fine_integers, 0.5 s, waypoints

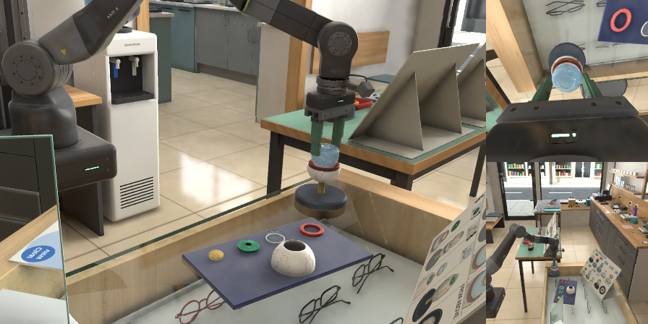R 568 413 928, 0 0 -100, 0 -100 0, 58. Camera 1195 -416 1264, -69 64 -35, 67 74 4
56808,41337,92814,-31396,2,14,5844

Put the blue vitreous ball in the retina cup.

56809,41318,90516,-31411,-5,18,5633
